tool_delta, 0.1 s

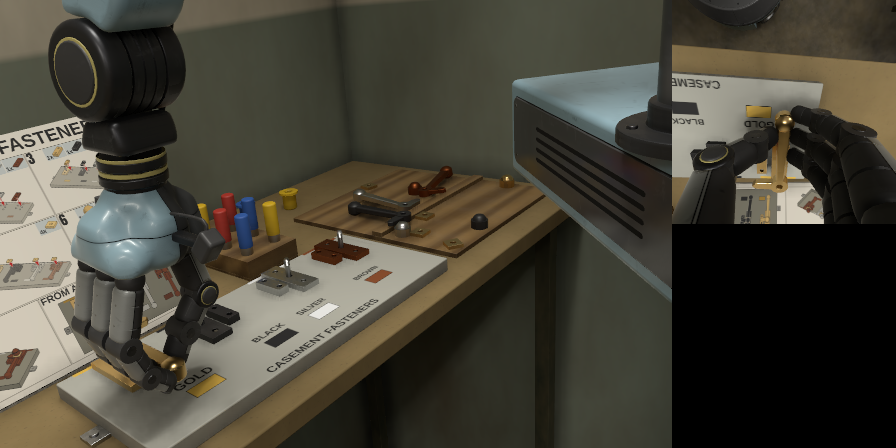R -211 324 550, -9 100 1, -64 -5 -76, 10, tips 0 -18 175, 30 16 178, 0 15 178, -30 14 178. Base. Camera 401, -4 35 93, 99 11 0

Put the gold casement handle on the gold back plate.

R500500500500500500490t500520491i500488495m500485493r500488495 B500500500
